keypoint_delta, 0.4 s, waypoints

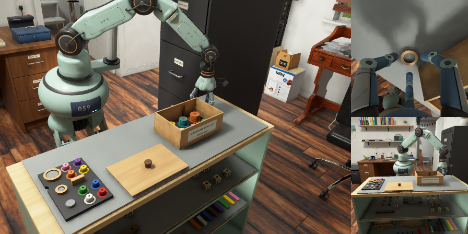R 175 657 1212, 1 100 0, -48 0 -88, 56, tips 0 -36 146, 31 18 147, -31 18 147. Base. Camera 1506, 3 52 85, 100 -6 0

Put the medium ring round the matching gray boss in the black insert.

R500517500503500503498500495t500500500i500500500m500500500 B500500500
